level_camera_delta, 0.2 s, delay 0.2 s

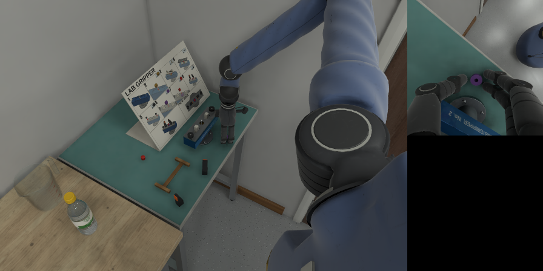R 99 1049 896, 0 100 0, 8 0 -100, 33, tips 0 -29 176, 15 27 178, -15 27 178. Base. Camera 1071, 0 76 65, 100 0 0

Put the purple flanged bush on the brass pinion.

R500499499500500500495t500504500i500496500m500495500 B500500500
